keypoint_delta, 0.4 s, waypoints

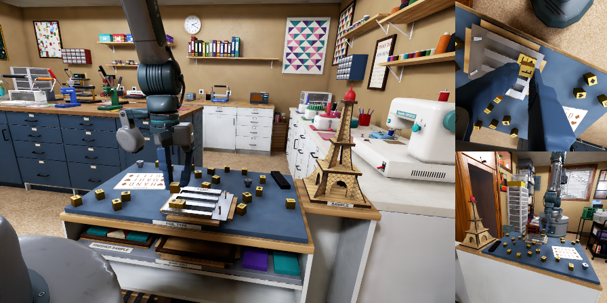R -130 250 528, 5 100 0, -100 5 6, 21. Base. Camera 340, 1 30 96, 100 -3 0

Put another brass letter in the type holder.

R526500503484500462517501512 B500500500
